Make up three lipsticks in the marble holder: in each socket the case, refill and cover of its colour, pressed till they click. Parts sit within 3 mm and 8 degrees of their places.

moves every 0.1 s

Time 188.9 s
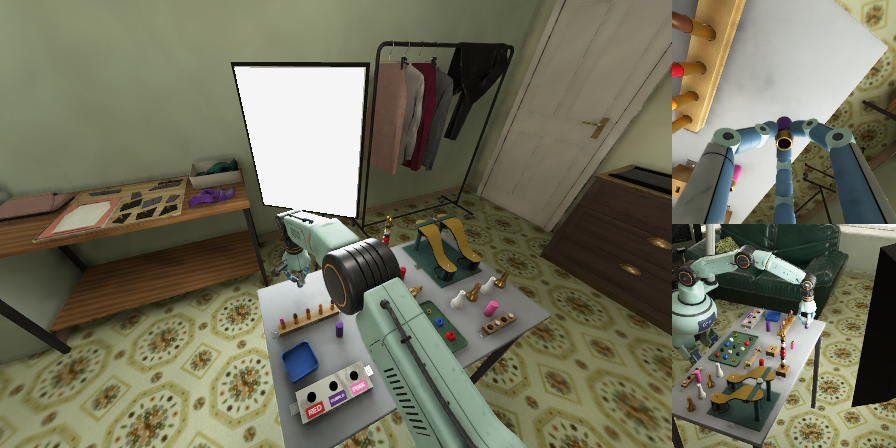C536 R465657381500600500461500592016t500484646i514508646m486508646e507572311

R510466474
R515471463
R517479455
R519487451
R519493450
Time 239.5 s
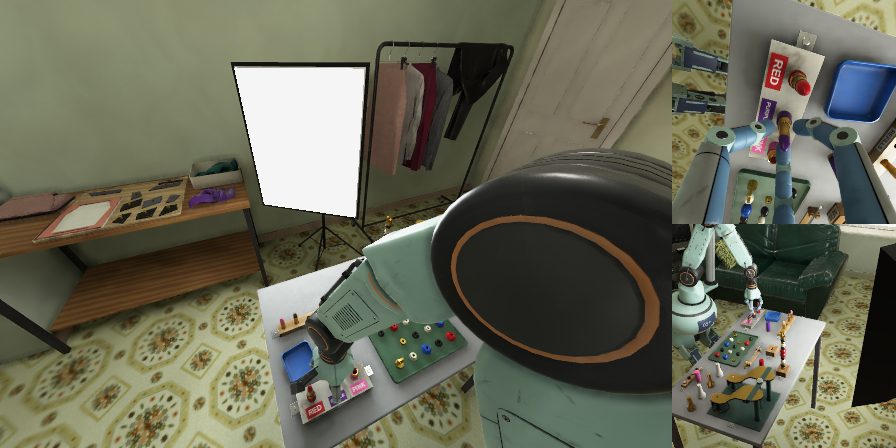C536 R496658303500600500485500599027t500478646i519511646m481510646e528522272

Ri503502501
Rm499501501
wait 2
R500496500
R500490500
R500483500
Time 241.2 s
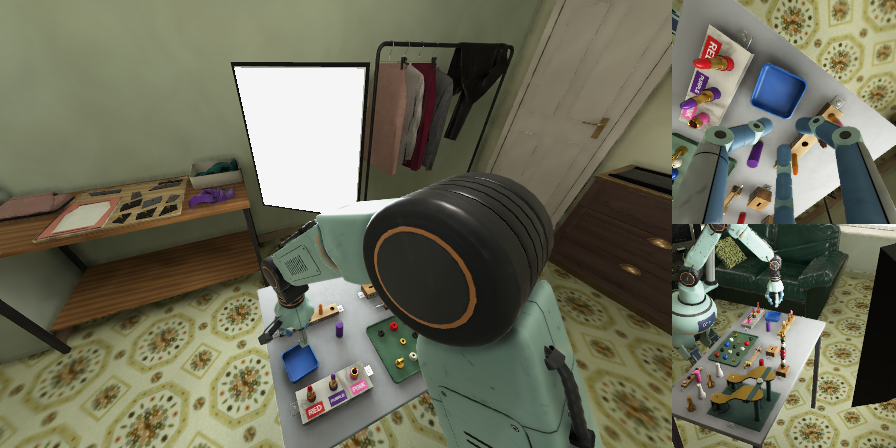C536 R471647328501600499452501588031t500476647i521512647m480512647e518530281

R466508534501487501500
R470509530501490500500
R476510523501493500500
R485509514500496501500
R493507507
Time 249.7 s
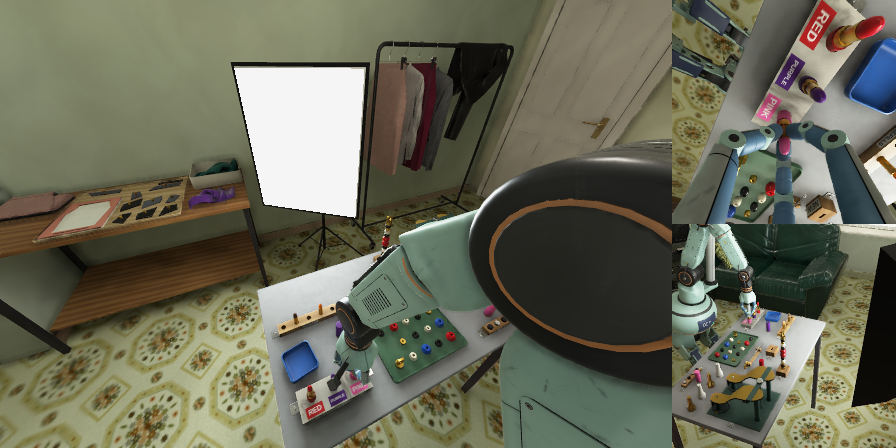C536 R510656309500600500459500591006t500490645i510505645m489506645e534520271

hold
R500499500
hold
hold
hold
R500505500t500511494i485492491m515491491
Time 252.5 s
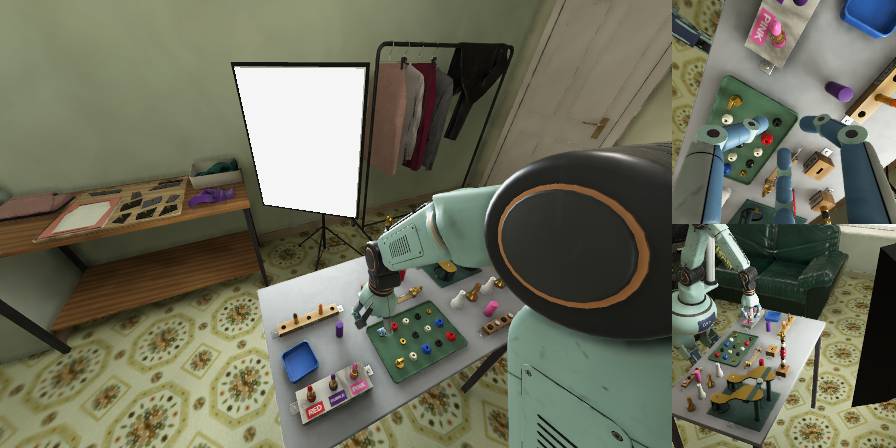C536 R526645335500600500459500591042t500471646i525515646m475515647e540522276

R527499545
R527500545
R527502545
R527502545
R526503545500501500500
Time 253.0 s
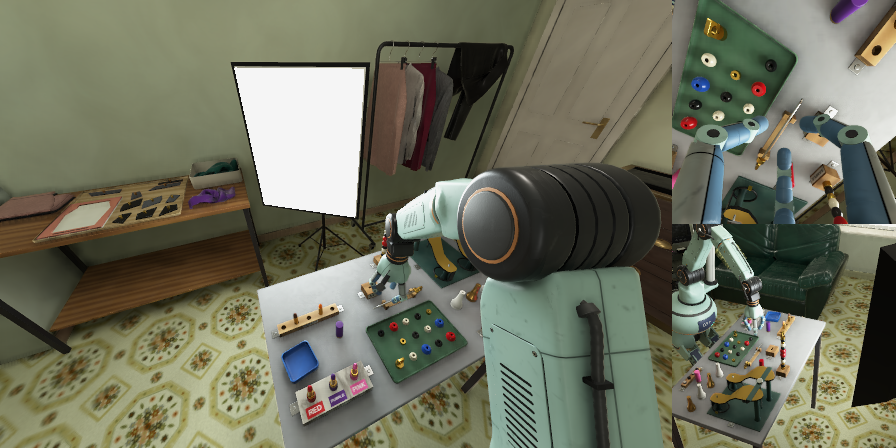C536 R541645360500600500459500591042t500471646i525515646m475515647e544531291

R526504544
R527505544
R527506544
R526508543
R524510541
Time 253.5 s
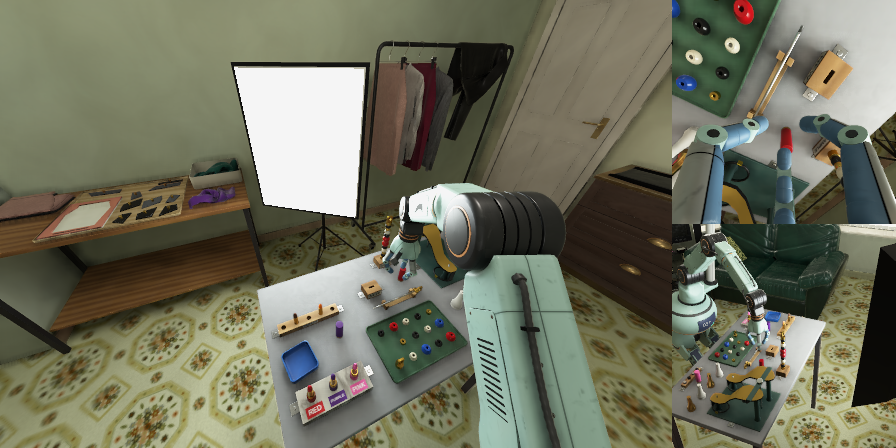C536 R555648384499600499459501591042t500471646i525515646m475515647e550547308

R520512534
R515513526
R509511515
R504509507
R501505503
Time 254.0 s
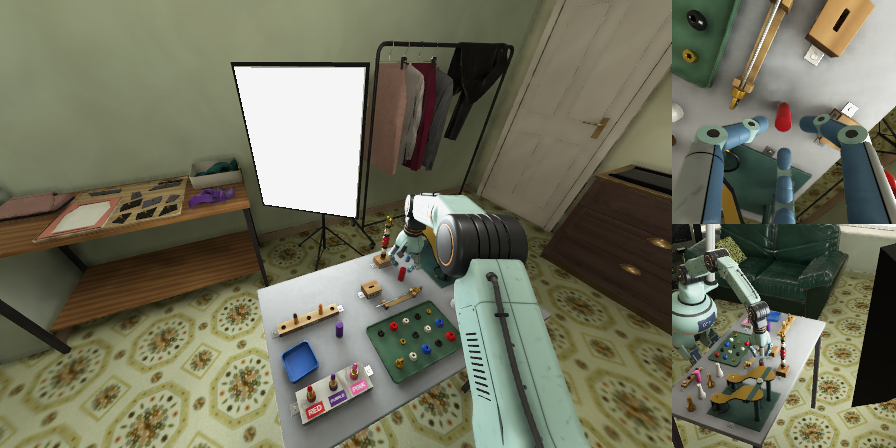C536 R563654396499600499459500591042t500471646i525515646m475515647e554561316

hold
hold
hold
hold
R499506499
R499512497
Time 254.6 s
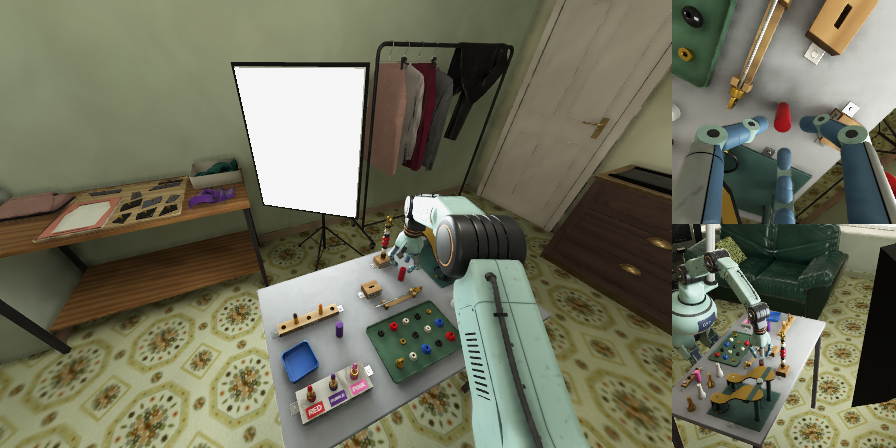C536 R562656396500600500459500591042t500471646i525515646m475515647e554561317

R499517498
R500519499
R500516499
R500511499
R500506500
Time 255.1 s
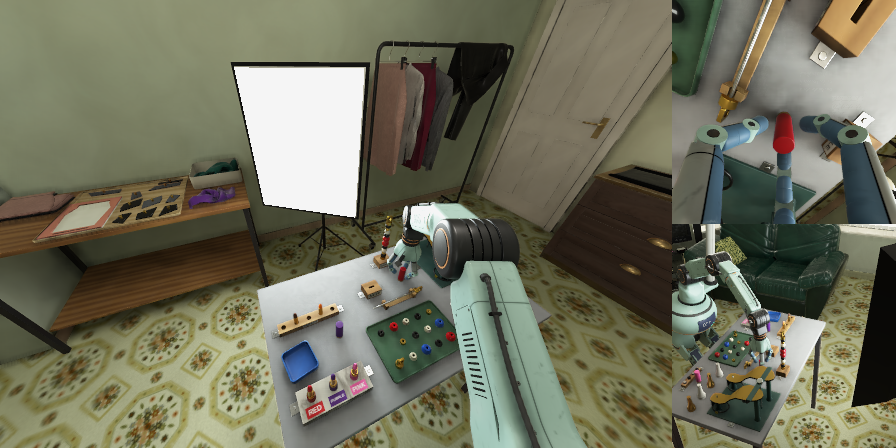C536 R562664395500600499459500591042t500471646i525515646m475515647e554564318

R500503501
hold
hold
hold
Rt500512500i490494500m510494500
hold
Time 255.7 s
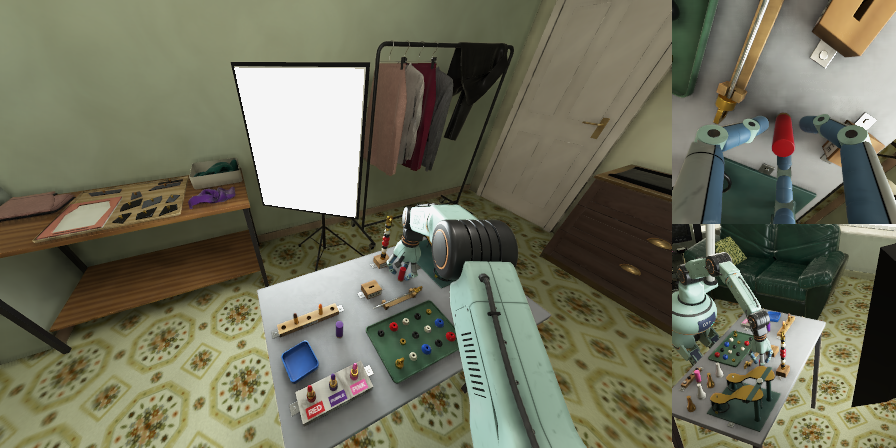C536 R562665396500600500459500591038t500473647i523514646m476514647e554565318

Rt500511500i490494500m510494500
Rt500503499i496498499m505497498
Rt500502500i497498500m501499500
Rt500503499i496498498m504497498
Rt500507497i492496496m508495496
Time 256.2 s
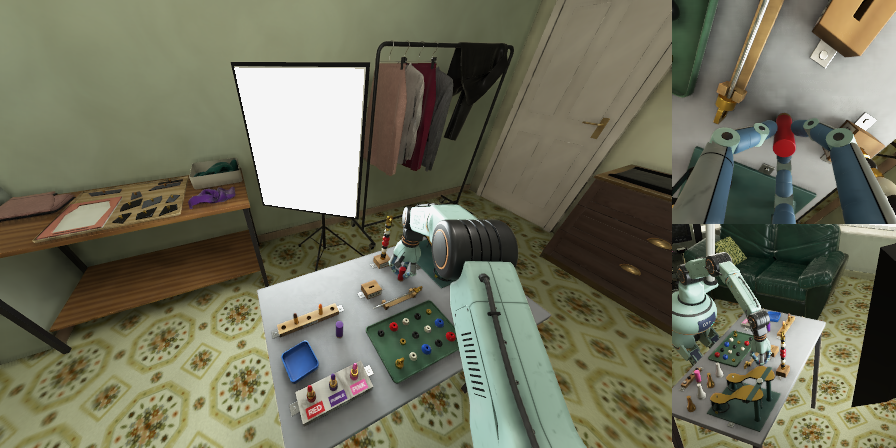C536 R562665396500600500459500591020t500483647i515509647m484509647e554565318

Rt500509496i489494494m512493494
Ri490494495
hold
hold
R500495499
R499489498
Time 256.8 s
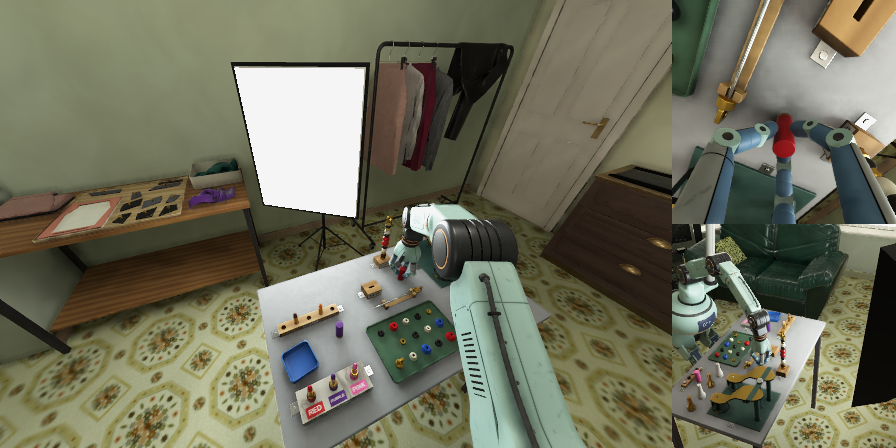C536 R562664395500600500459500591017t500484646i514508646m485509646e554564318

R495482494
R490477488
R482474479
R476475471
R472478465
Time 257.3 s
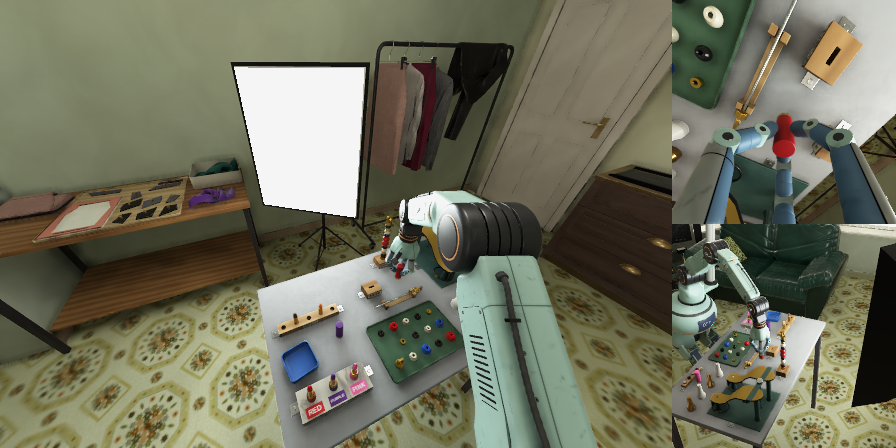C536 R555652387500600500459500591017t500484646i514508646m485509646e550550310

R469481462
R468484460
R468486459
R467488458
R466490459
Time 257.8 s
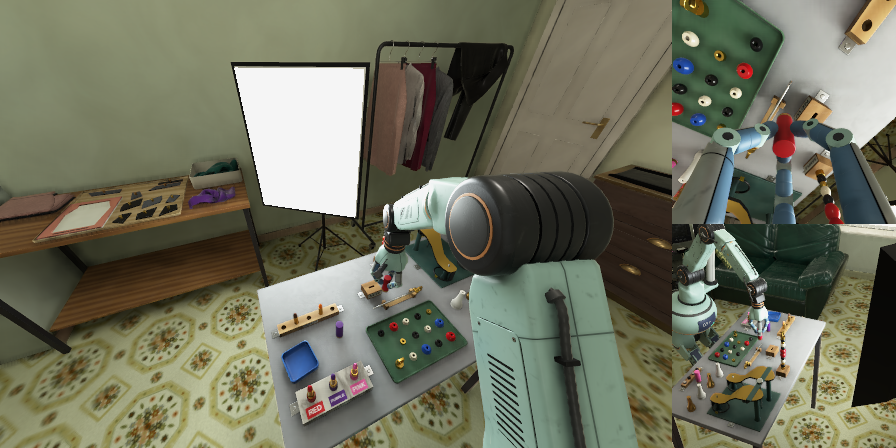C536 R537644365500600500459500591017t500484646i514508646m485509646e542533294

R466491458
R467491458
R466492458500500500500
R465493458
R466494458
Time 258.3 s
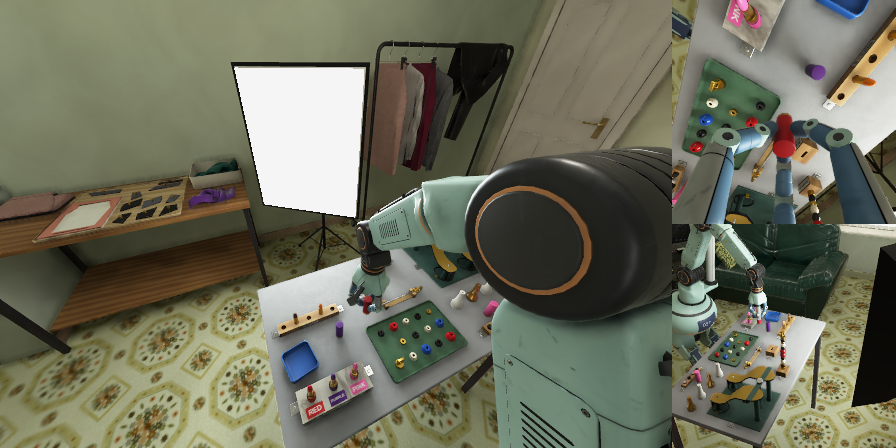C536 R519639342500600501460499591017t500484646i514508646m485509646e538522277

R466495458
R466496458
R466497458
R466498458
R465498458
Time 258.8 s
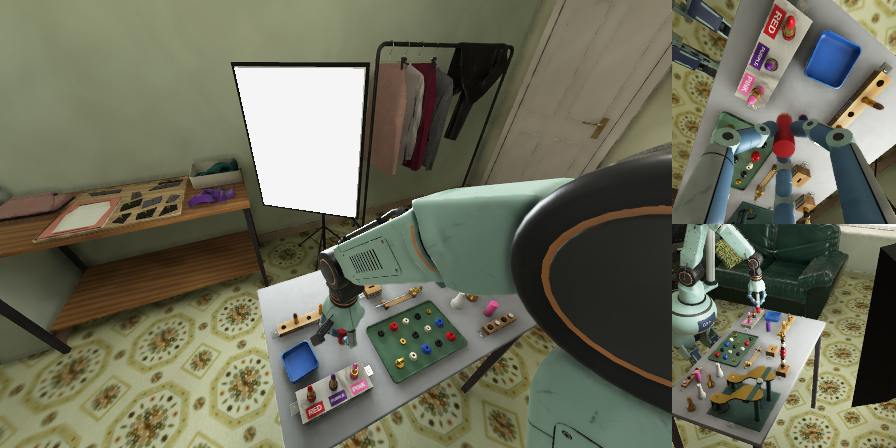C536 R500638319501600501460499591017t500484646i514508646m485509646e536517265

R466499458
R468501460
R472503466
R477504473
R485504482
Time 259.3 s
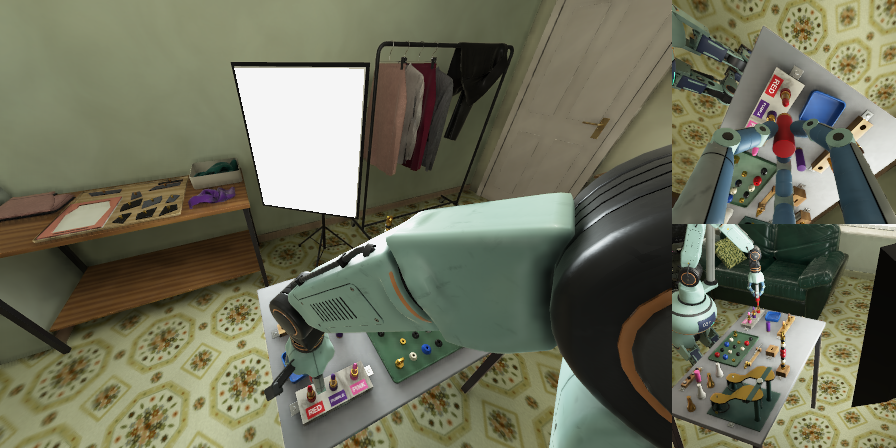C536 R484638299501600501460500591017t500484646i514508646m485509646e534516261

R492504491
R496503496
hold
R500501500
hold
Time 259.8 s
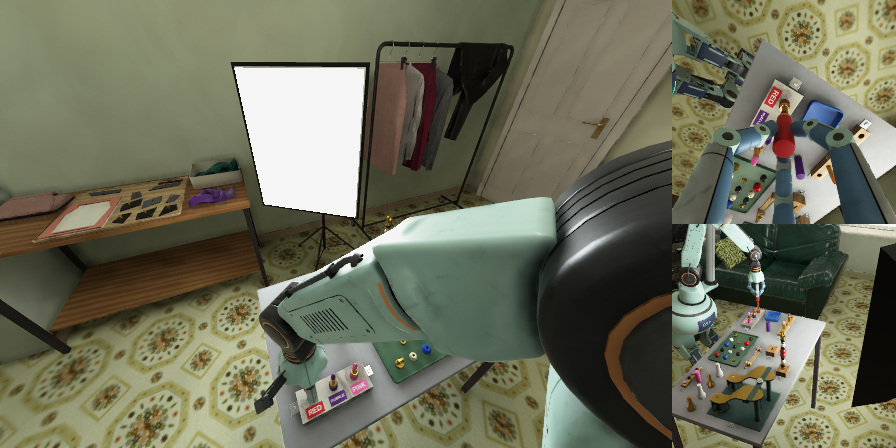C536 R482640296500600500460500591017t500484646i514508646m485509646e532517261

R500500500
hold
hold
R501504501
R501509502
R501515502
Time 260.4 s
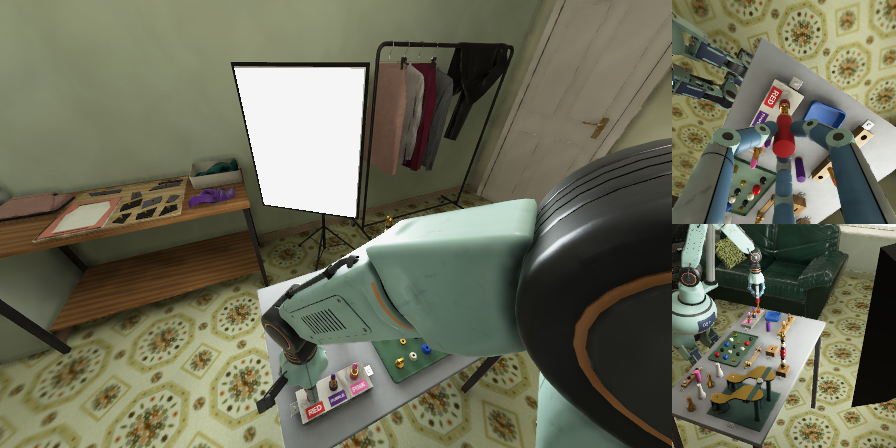C536 R482642297500600500460500591017t500484646i514508646m485509646e531517262

R500518500
R500520499
R500519500
R500515501
R500511500
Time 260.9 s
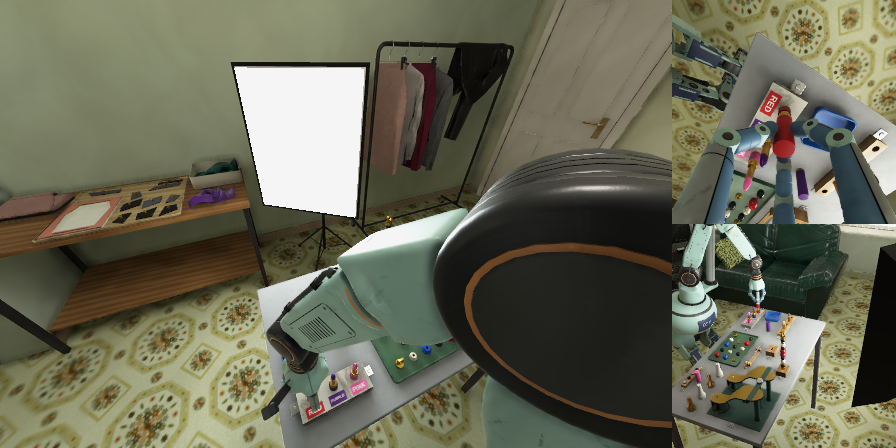C536 R482652297500600500460500591017t500484646i514508646m485509646e526520267

R500508500
R500506500i491493495m511495495
hold
hold
hold
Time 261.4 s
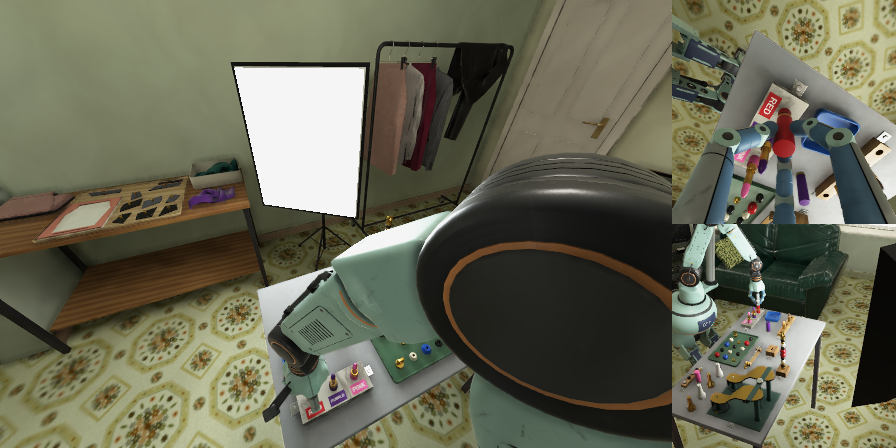C536 R482654297500600500460500591017t500484646i515507646m486509646e524521269

R500502500t500513494i485492492m515491492
R500505500t500515492i482490489m518489489
R500507500t500515492i481490489
R500508500i482490489
R500510499t500515492i481489489m518488489
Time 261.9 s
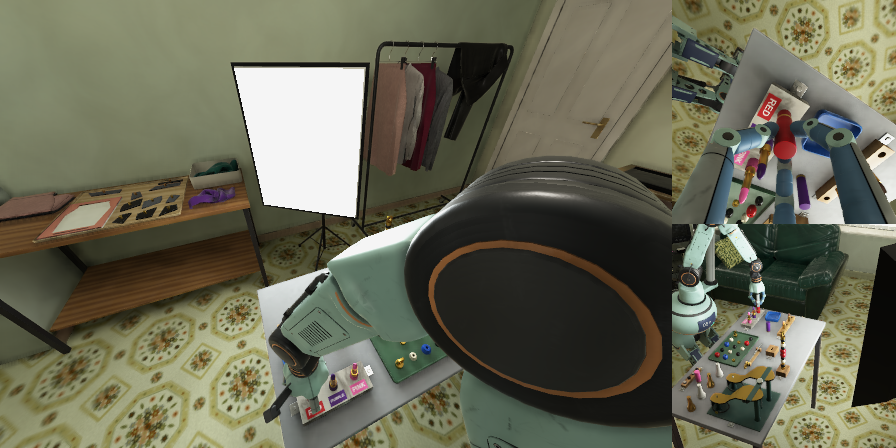C536 R482656297500600500460499591016t500485645i514508645m486509646e523522270

R500512499t500516491i480488487m520487487
R500513499t500518491i477487486m523486485
R500512499t500519490i476486484m526484483
Rt500521488i474485482m528483480
R500508499m529483480
R500504499
